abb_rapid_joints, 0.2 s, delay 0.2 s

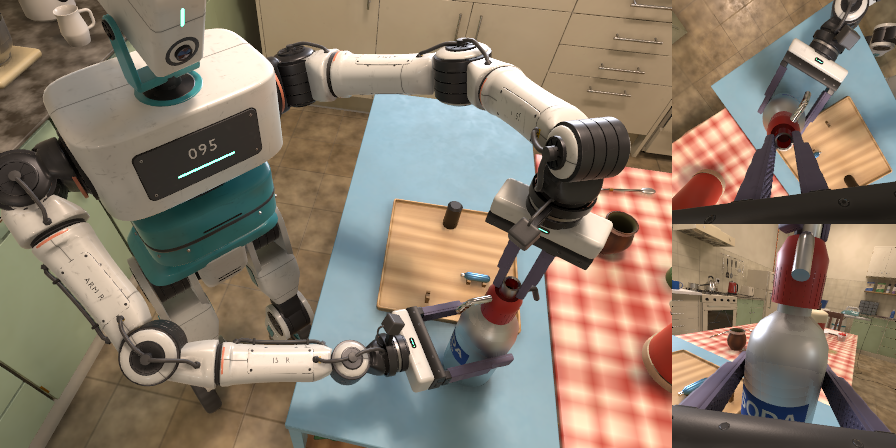R joints 56 -3 -76 55 -26 11 -102, 580 273 950, 37 92 -9, 93 -37 1, 96. L joints 108 31 -88 59 -83 107 -44, 573 266 1112, 1 1 -100, -96 -29 -2, 24. Torso joints 368. Base. Camera 695 -150 1677, -50 38 -78, 60 80 0
T_ROB_R: MoveAbsJ [56.1,-3.3,-76.3,55.3,-26.3,11.3,-101.5], vmax, fine, tool0;
T_ROB_R: g_MoveTo 95.7;
T_ROB_L: MoveAbsJ [108.0,31.3,-88.4,59.2,-83.2,107.0,-44.2], vmax, fine, tool0;
T_ROB_L: g_MoveTo 24.2;
Set_torso [368.4];
Set_base [0.0,0.0,0.0];

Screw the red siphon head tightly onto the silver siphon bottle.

T_ROB_R: MoveAbsJ [57.2,-3.5,-77.5,54.9,-25.9,11.1,-100.3], vmax, fine, tool0;
T_ROB_R: g_MoveTo 85.7;
T_ROB_L: MoveAbsJ [108.1,30.9,-88.7,58.3,-82.2,107.1,-98.5], vmax, fine, tool0;
T_ROB_L: g_MoveTo 0.0;
Set_torso [367.5];
Set_base [-0.2,0.0,0.0];
